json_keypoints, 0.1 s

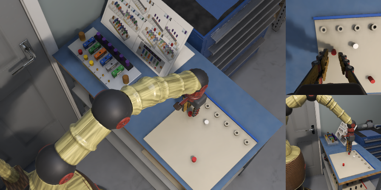R 680 7 65, 0 0 -100, 9 -100 0, 30. Camera 185 -400 1658, 22 33 -92, 80 -60 -3
{"arm": {"points": [680.0, 6.7, 185.3, 678.0, 31.6, 65.3, 682.6, -18.3, 65.3]}}

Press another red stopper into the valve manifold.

{"arm": {"points": [680.4, 4.6, 184.2, 678.8, 29.1, 64.1, 683.3, -20.8, 64.3]}}
